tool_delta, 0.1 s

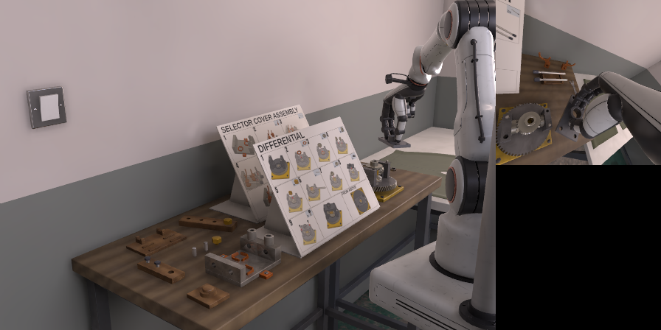R 481 421 1696, -1 100 0, -18 0 98, 30, tips 21 42 176, 34 92 178, 9 94 178, -14 61 79, -31 59 72. Base. Camera 1457, 0 29 96, 100 2 0

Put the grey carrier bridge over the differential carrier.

R508485498501499517485t503538486i497482494m499480492r500500500l501500500 B500500500
